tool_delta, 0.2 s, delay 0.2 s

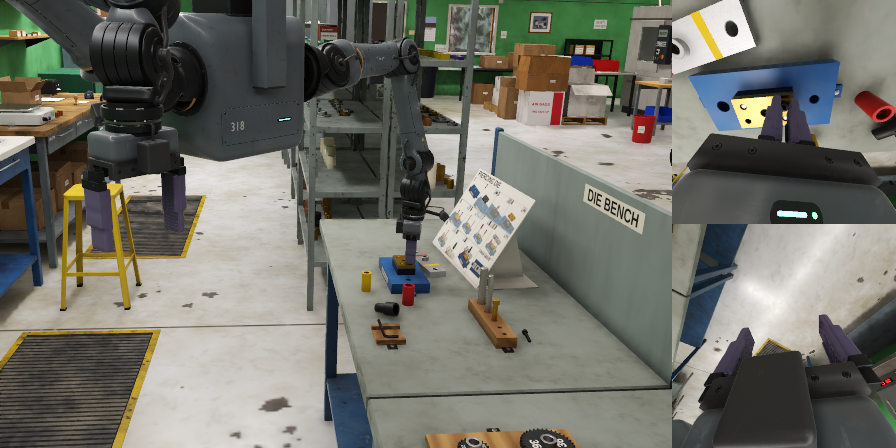R -233 250 773, 0 100 0, -61 0 -79, 94. L 233 654 1813, 0 100 0, -17 0 -98, 11. Base. Camera 730, 1 29 96, 100 -3 0

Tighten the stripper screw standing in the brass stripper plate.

R500500500 L501500501500501602489 B500500500
